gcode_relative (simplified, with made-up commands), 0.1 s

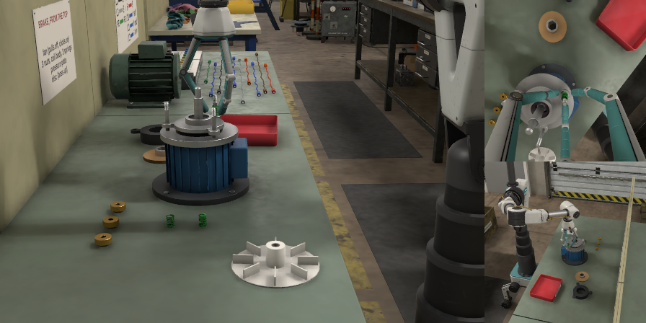R 468 -223 155, 0 0 -100, -100 -1 0, 29, tips 0 -21 199, 18 10 199, -18 10 199. Base. Camera 428 1027 466, -1 -95 -32, -100 1 -1

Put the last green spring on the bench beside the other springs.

G91 G1 X1.8 Y-0.3 Z0.7 A0.0 B0.0 C0.0 S24.1
M100 (thumb) 0.0 3.1 0.0
M100 (index) -4.1 -2.0 0.1
M100 (middle) 3.9 -1.8 0.1
